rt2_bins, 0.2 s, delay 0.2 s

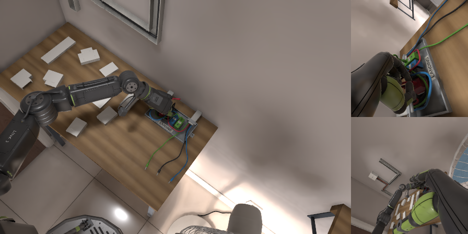R 304 -170 384, -11 99 -1, 99 11 -1, 96, tips 15 -12 123, 21 106 124, 4 106 125, -13 107 122, -28 104 102. L 658 259 46, 32 2 -95, -43 90 -12, 0, tips 18 -38 104, 20 -51 105, 7 -45 64, -10 -41 58, -22 -40 53. Base. Camera 321 -88 1043, 33 27 -90, 80 -59 11

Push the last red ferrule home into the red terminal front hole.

0 129 128 128 128 128 128 0 128 128 128 128 128 128 128 128 128 128 128 128 128 128 128 123 126 141 127 129 128 224 128 129 128 128 126 128 128 128 131 128 128 128 128 128 128 128 128 128
